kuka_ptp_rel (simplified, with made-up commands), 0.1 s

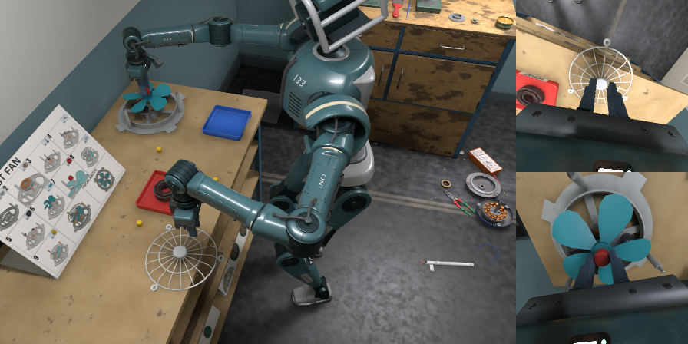R joints 84 24 -73 38 -105 94 -157, 637 -292 116, 1 0 -100, 19 98 0, 26. L joints 86 71 -80 105 -90 97 -158, 429 366 149, 0 0 -100, 20 98 0, 20. Torso joints 413. Base. Camera 286 989 1065, -3 -66 -75, -100 7 -2

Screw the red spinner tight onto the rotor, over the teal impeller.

R: PTP_REL {A1 0.05, A2 -0.14, A3 -0.02, A4 -0.36, A5 -0.02, A6 -0.05, A7 -0.21}
R: GRIP(0.0)
